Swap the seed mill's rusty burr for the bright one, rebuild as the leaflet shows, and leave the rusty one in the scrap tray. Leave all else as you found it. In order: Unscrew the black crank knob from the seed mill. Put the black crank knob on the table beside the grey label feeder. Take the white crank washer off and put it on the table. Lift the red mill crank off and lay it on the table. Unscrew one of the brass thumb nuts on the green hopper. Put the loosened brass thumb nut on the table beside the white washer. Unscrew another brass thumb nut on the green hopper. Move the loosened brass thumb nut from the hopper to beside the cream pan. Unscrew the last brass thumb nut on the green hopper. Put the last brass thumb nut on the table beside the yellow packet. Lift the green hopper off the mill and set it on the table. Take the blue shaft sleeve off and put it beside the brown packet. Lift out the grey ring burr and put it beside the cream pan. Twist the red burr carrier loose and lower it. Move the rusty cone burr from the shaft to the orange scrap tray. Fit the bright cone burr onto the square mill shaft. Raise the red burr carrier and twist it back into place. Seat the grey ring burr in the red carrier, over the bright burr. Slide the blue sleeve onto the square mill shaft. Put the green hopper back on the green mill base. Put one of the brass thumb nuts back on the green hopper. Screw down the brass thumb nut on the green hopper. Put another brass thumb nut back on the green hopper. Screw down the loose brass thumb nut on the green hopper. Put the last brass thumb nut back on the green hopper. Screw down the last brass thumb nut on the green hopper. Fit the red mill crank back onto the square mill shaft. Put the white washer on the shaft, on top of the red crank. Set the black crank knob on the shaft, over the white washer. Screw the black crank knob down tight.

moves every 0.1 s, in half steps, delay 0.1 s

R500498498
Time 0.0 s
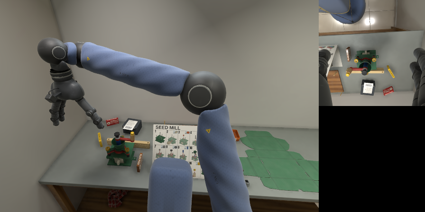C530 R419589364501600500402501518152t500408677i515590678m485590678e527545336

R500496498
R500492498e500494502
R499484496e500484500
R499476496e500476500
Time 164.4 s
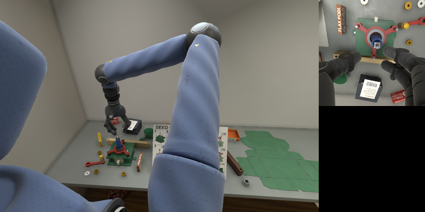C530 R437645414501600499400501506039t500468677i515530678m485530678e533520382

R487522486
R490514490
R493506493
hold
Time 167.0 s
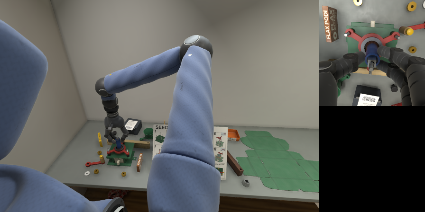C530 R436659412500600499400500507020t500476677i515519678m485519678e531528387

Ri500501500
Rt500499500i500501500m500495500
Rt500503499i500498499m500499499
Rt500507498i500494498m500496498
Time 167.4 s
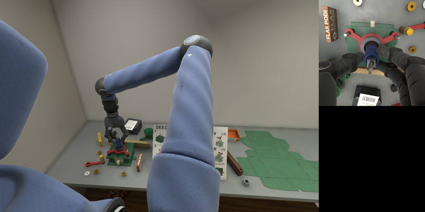C530 R436659412500600499400500507020t500474676i515518678m485515678e531528387

R500496498m500497498
R498492498t500505499i500496499
R498484498t500506499i500495499m500496499
R497472496t500507498i500494498m500495498
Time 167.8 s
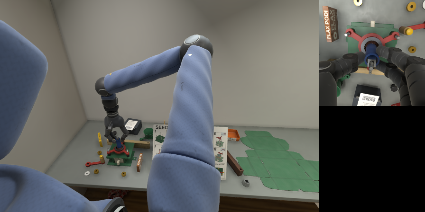C530 R436658412500600499400500507017t500476676i515517678m485516678e531528386

R497458496
R498440498t500508497i500493498m500493498
R498426498e504458479
R496422499e504454477
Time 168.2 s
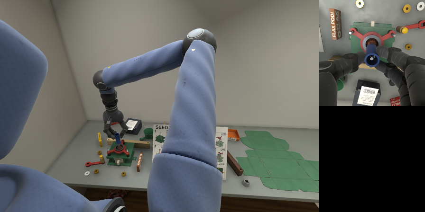C530 R436646412500600500400500507016t500477676i515516678m485515678e533520382

R497432496t500509497e502462479
R498450498i500492497m500493497
R498466500
R498482500t500510497
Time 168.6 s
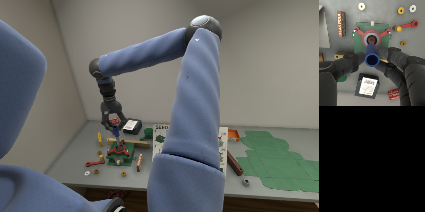C530 R436634412500600499400500507016t500477676i515516678m485515678e533513378

R498494498
Ri500492497
Ri500491497m500492497
R499498496t500511496
R504498489
R512498479
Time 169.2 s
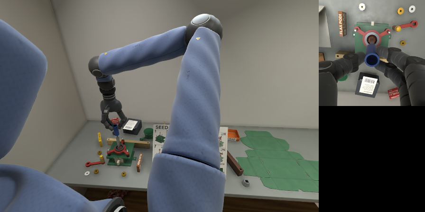C530 R436633411501600499400501507016t500477676i515516678m485515678e534513378

R522504467
R531516458500498500500
R537536448498498500500e546520495
R542554443498498500500e549530499
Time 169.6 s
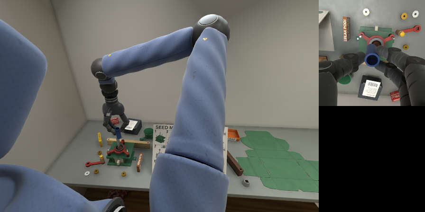C530 R442636404500600499400500506016t500477676i515516678m485515678e542515376

R544562441498498500500e551538503
R543564439498498500500e549540503
R543564439500496500500e549544503
R544564441500496500500e547544501
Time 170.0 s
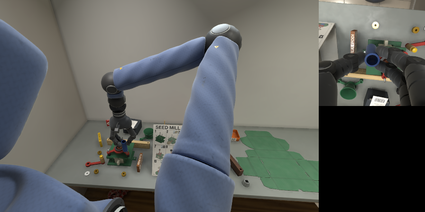C530 R452651390499600499400500504016t500477676i515516678m485515678e552523377

R542568443e545546504
R539572448498498500500e540554507
R527572462e527556511
R516572477500498500500e513556516
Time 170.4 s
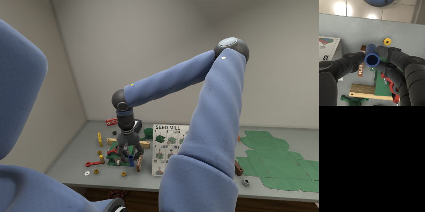C530 R462667379499600498400499502016t500477676i515516678m485515678e559534379

R506562487e507550517
R502550491e503540514
R499536496500500500500
R499526496
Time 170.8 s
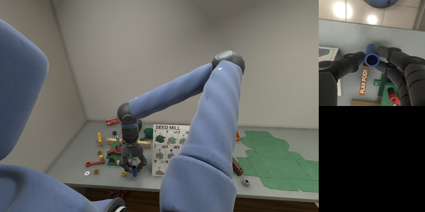C530 R464680376498600498400499502016t500477676i515516678m485515678e559543382

R500518498
R498512498
R498508498
R498506498
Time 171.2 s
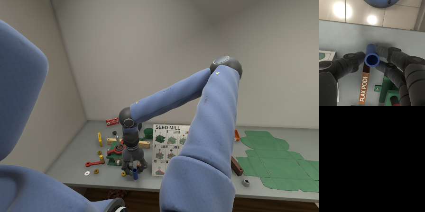C530 R464684376498600498400498502016t500477676i515516678m485515678e559546383

hold
R498500498
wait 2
Rt500505498i500495498m500496499
Rt500501500i500499500m500499500
Rt500499500i500502500m500502500
Rt500498500i500503500m500503500
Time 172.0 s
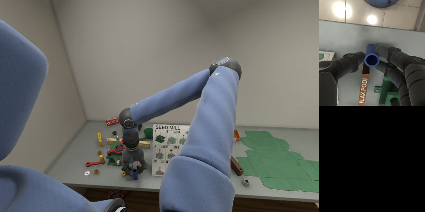C530 R464685376498600498400498502018t500476676i515517678m485516678e559547383

Rt500496500i500504500m500504500
Rt500492500i500512500m500512500
Rt500488500i500514500m500515500
Rt500493500
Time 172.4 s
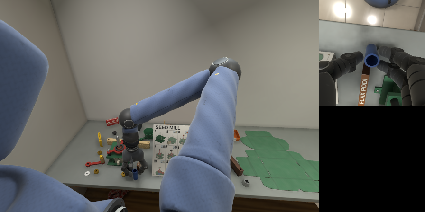C530 R464685376498600498400498502035t500468676i515526678m485526678e559547383

Rt500498500
hold
R498496498
R498490498
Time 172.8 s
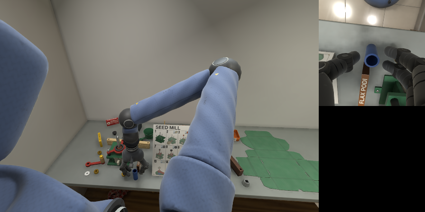C530 R464685376498600498400498502044t500466676i515533678m485533678e559547383

R498480498
R498468498
R493452503
R488436510500502500500e503450481
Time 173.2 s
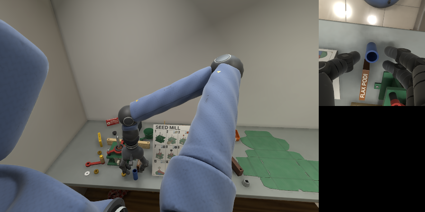C530 R463678377498600498400498501044t500466676i515533678m485533678e560542381

R478426524500504500500
R463420540500506498500
R454422549500508498500
R452424556500510498500e465454496
